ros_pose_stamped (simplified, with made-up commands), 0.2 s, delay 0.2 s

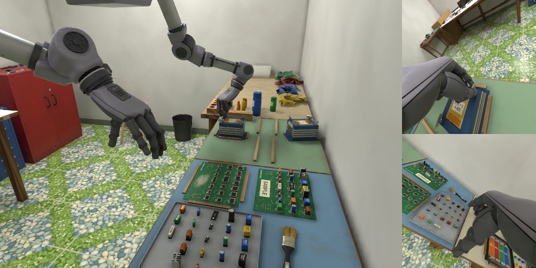R 220 -351 1069, 0 0 -100, 100 0 0, 96, tips 15 -12 123, 26 105 124, 5 106 125, -16 106 122, -40 102 103. L 267 439 877, 0 0 -100, 74 67 0, 1, tips 20 -38 125, 22 -61 127, 5 -47 121, -12 -43 56, -28 -40 51. Base. Camera 497 -810 1316, -25 88 -40, 96 27 -2
right_pose: {position: {x: 0.2196, y: -0.3507, z: 1.0688}, orientation: {x: 0.709, y: 0.706, z: -0.002, w: 0.001}}
right_gripper: {position: 0.0960}
right_thumb: {thumb_x: 0.0150, thumb_y: -0.0121, thumb_z: 0.1231}
right_index: {index_x: 0.0259, index_y: 0.1054, index_z: 0.1244}
right_middle: {middle_x: 0.0050, middle_y: 0.1063, middle_z: 0.1253}
right_ring: {ring_x: -0.0161, ring_y: 0.1062, ring_z: 0.1217}
right_little: {little_x: -0.0397, little_y: 0.1020, little_z: 0.1032}
left_pose: {position: {x: 0.2669, y: 0.4393, z: 0.8767}, orientation: {x: 0.407, y: 0.914, z: -0.001, w: 0.003}}
left_gripper: {position: 0.0010}
left_thumb: {thumb_x: 0.0203, thumb_y: -0.0377, thumb_z: 0.1246}
left_index: {index_x: 0.0216, index_y: -0.0608, index_z: 0.1267}
left_middle: {middle_x: 0.0050, middle_y: -0.0466, middle_z: 0.1213}
left_ring: {ring_x: -0.0118, ring_y: -0.0426, ring_z: 0.0556}
left_little: {little_x: -0.0278, little_y: -0.0403, little_z: 0.0508}
base: {forward: 0.0000, left: 0.0000, turn_left: 0.000}

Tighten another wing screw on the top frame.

right_pose: {position: {x: 0.2193, y: -0.3506, z: 1.0688}, orientation: {x: 0.709, y: 0.706, z: -0.002, w: 0.001}}
right_thumb: {thumb_x: 0.0150, thumb_y: -0.0120, thumb_z: 0.1231}
left_pose: {position: {x: 0.2652, y: 0.4370, z: 0.8923}, orientation: {x: 0.144, y: 0.990, z: 0.001, w: -0.002}}
left_gripper: {position: 0.0197}
left_thumb: {thumb_x: 0.0168, thumb_y: -0.0290, thumb_z: 0.1239}
left_index: {index_x: 0.0217, index_y: -0.0663, index_z: 0.1262}
left_middle: {middle_x: 0.0050, middle_y: -0.0623, middle_z: 0.1242}
left_ring: {ring_x: -0.0117, ring_y: -0.0410, ring_z: 0.0622}
left_little: {little_x: -0.0278, little_y: -0.0392, little_z: 0.0550}
base: {forward: 0.0001, left: 0.0000, turn_left: 0.000}
